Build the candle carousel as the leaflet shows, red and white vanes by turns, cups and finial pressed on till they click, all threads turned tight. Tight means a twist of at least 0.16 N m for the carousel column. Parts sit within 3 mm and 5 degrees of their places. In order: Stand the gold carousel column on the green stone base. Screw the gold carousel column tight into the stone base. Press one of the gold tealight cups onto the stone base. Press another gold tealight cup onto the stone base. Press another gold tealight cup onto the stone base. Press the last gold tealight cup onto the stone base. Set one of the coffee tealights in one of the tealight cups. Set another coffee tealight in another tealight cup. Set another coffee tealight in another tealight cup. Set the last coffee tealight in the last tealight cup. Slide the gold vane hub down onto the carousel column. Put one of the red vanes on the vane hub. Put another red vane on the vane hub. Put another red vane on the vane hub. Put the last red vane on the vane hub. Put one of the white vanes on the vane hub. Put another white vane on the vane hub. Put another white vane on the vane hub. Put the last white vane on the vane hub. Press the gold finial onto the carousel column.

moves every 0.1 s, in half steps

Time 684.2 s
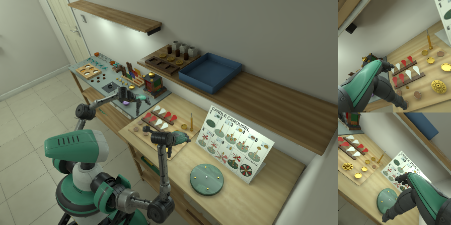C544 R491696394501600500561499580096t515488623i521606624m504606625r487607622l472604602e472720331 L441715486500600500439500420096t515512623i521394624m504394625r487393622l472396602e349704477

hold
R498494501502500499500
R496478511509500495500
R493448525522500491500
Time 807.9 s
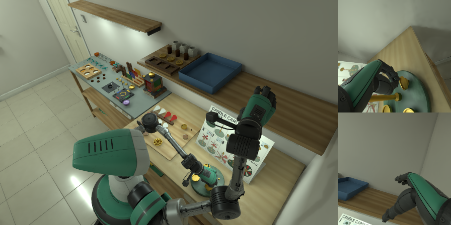C544 R556611371518563575558431544096t515488623i521606624m504606625r487607622l472604602e534682320 L532761374508598515411500545000t515456622i523447624m506448623r490460563l479461557e456707447

Lr500500502
Lr500500501l500500501
hold
L500504503
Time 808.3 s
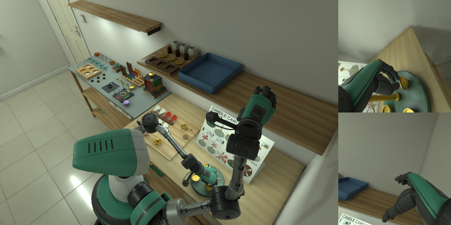C544 R556611371518563575558431544096t515488623i521606624m504606625r487607622l472604602e534682320 L532761374508598515411500545004t514463624i524444625m506444625r490460566l479461560e456707447

L500512503
L500518503501500502500
L499518498
L499514496
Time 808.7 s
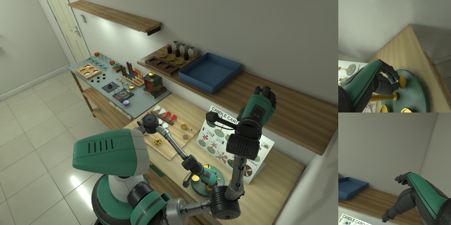C544 R556611371518564575558431544096t515488623i521606624m504606625r487607622l472604602e534682320 L532765374507598516411499545004t514463624i524444625m506444625r490460566l479461560e456709447

L498512494
L496510493
L495508491
L496506490
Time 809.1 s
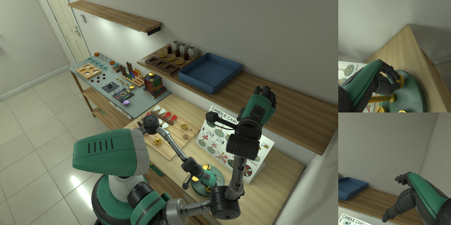C544 R556611371518563575558431544096t515488623i521606624m504606625r487607622l472604602e534682320 L531766373508598516411500545004t514462624i524444625m506444625r490460566l479461560e457710446

L496506493t501500500
L498506494
L499506496
Li500498501
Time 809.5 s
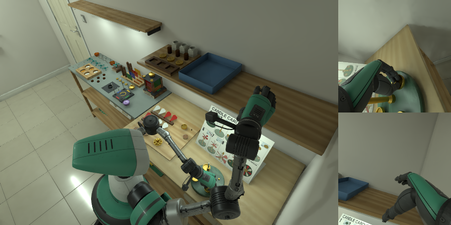C544 R556611371518563575558431544096t515488623i521606624m504606625r487607622l472604602e534682320 L531767372508598516411500545004t514463624i524445625m506444625r490460566l479461560e457710445

hold
L499506498i500497501
hold
Li501496501
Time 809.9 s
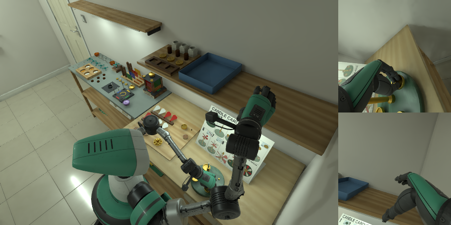C544 R556611371518563575558431544096t515488623i521606624m504606625r487607622l472604602e534682320 L531767371508598516411500545003t514463624i523445625m506444625r490460566l479461560e457710445

hold
Lt502500501m500499501
hold
Lm500499500
Li501497501m500499500
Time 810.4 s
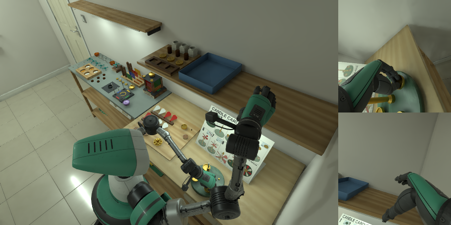C544 R556611371518563575558431544096t515488623i521606624m504606625r487607622l472604602e534682320 L531767371508598516411500545004t514463625i524444625m506444625r490460566l479461560e457710445

hold
Lt502500500
L500506500494500502500
L501506502490500506500t503500499
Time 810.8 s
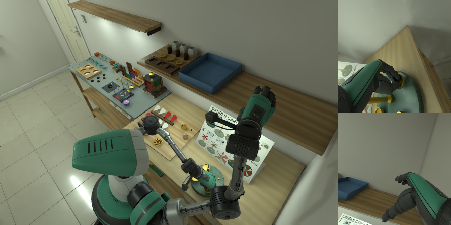C544 R556611371518563575558431544096t515488623i521606624m504606625r487607622l472604602e534682320 L530767371507599513411500545005t516463625i524442626m506444625r490460566l479461560e457711446

L503504500487500506500t501500499
L501502502485500508500i500499500
L500502500488500505500i500501500
hold
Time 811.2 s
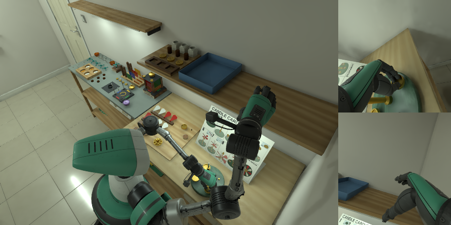C544 R556611371518564575558431544096t515488623i521606624m504606625r487607622l472604602e534682320 L531767371503600505411500545005t516463624i524442626m506444625r490460566l479461560e456714447

L499502498498500501500t500500501i499502500
Lm501498501
L499502498t499500500i499502499
hold
